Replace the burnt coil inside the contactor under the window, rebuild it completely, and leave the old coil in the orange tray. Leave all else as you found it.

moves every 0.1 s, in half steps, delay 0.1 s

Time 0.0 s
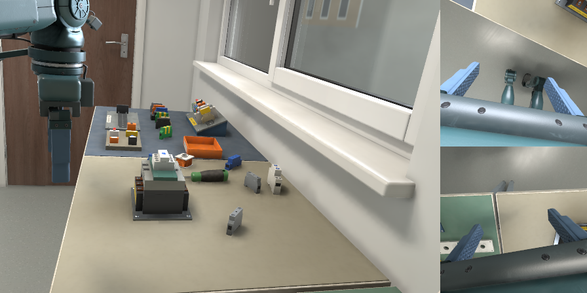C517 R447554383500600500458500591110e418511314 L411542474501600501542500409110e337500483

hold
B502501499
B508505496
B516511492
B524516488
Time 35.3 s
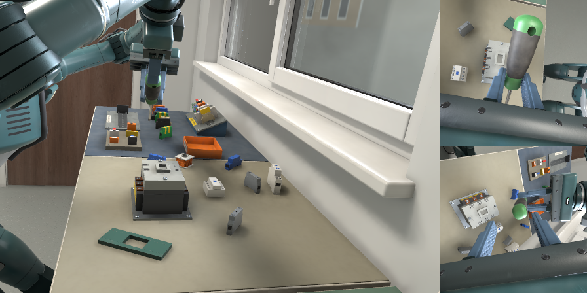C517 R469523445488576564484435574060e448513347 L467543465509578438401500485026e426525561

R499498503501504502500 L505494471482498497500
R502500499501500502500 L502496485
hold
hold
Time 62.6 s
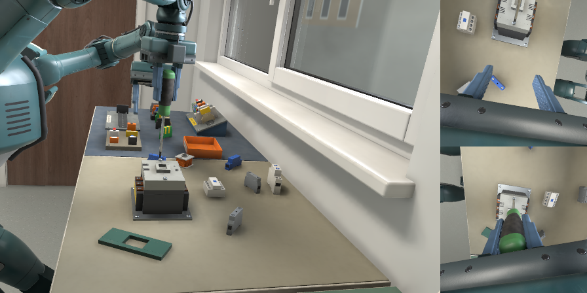C517 R473543466500600500581500558029e445487396 L463558496512588455403501476068e409533574

hold
R500502500
R502508499
R502516499500492500500
R500512500500452500500
R500506500500410500500
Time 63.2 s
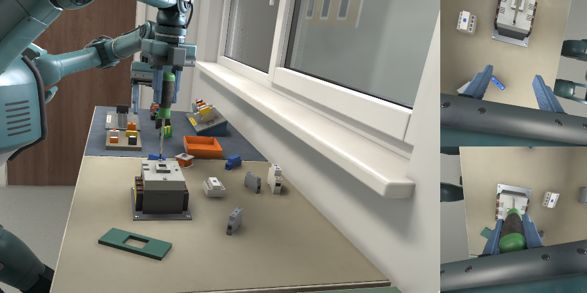C517 R474544466500600500580500560029e445488396 L463558496512588455403501476068e409533574

R503506501500390500500e531530490
R501506502500386500500
R501508502500386500500e527528495
R501508502500386500500e523528495
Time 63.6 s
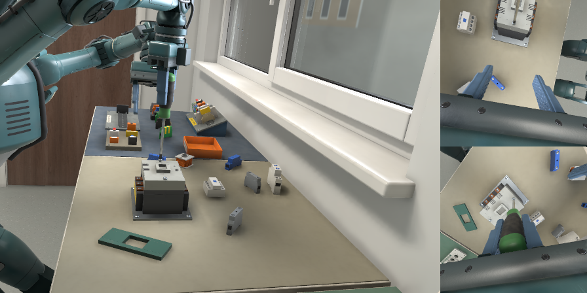C517 R473544466500600500517500599029e451493394 L463558495512588455403501476068e409533574

R501508502500384500500e523530495
R501508502500384500500e524530497
R500508500500386500500e522530498
R500508500500386500500e521530499
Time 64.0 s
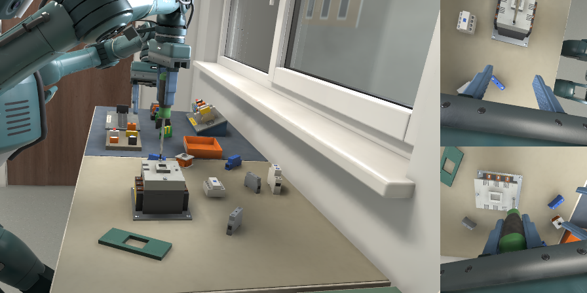C517 R473544466500600500436500576029e456499394 L463558496512588455403501476068e409533574

R500508500500386500500e519530500
R500508500500386500500e519528500
R500508500500384500500e517528501
R500508500500384500500e517528504
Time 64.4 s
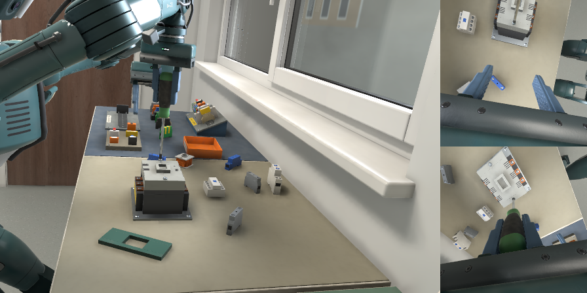C517 R473544467500600500400500501029e460505393 L463558496512588455403501476068e409533574

R500508500498386501500e515526505
R500508500498386501500e514524503
R500508500500384500500e504508500
R500508500500384500500e502506499
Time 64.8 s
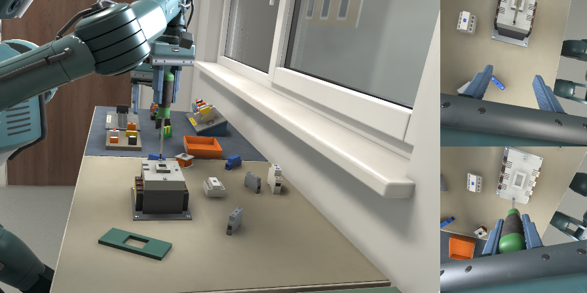C517 R473544467500600500434500424029e463509394 L463558496512588455403501476068e409532574

R500508500500386500500e501502497
R502508499500386500500e502502499
R502508499500384500500e503506498
R502506499500392500500e502502499
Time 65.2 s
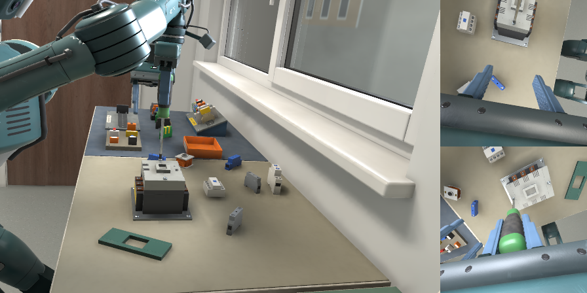C517 R473544466500600500515500401029e463509394 L463558496512588455403501476068e409533574

R500500500500434500500
R500492500500484500500
R500490500500542500500e491484501
R500494500500590500500e486476497
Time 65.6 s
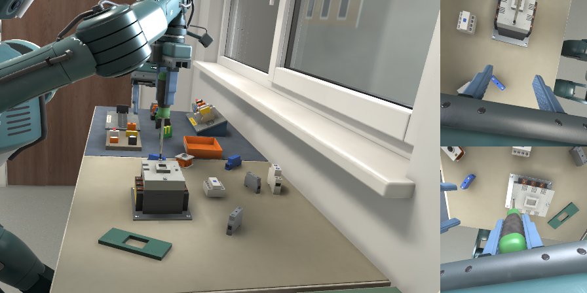C517 R473544466500600500560500420029e463509394 L463558496512588455403501476068e409533574

R500498500500610500500
R500500500500612500500e486476497
R498500501500612500500
R498498501500614500500e481472500
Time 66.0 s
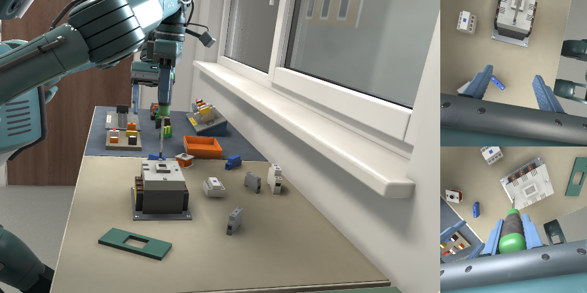C517 R473543466500600500488500401029e460504394 L463558496512588455403501476068e409533574

R501498502501614502500
R503498501501612502500e481474503
R500500500498612501500
R500500500498614501500
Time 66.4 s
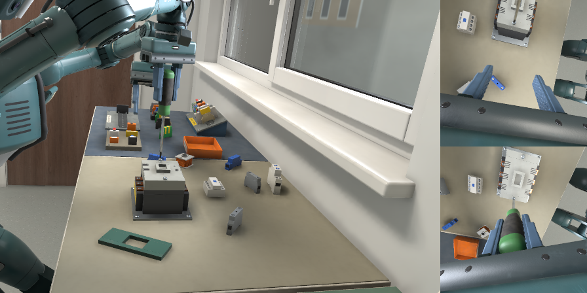C517 R473543467500600500417500445029e456499394 L463558496512588455403501476068e409533574

R500500500500614500500
R500500500500612500500e481476503
R500498500500612500500
R501498502500614500500e474472507
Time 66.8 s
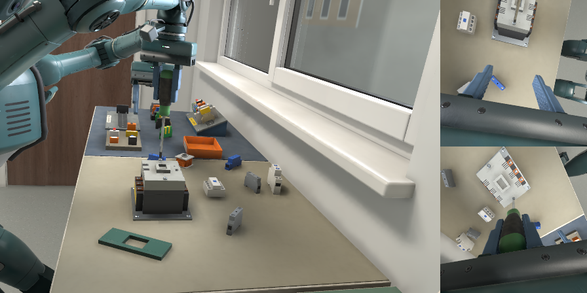C517 R473543466500600500404500528029e452494394 L463558495512588455403501476068e409533574

R502500499501614502500
R501500497500612500500
R499500498500612500500e486488504
R500498500500612500500e497496502
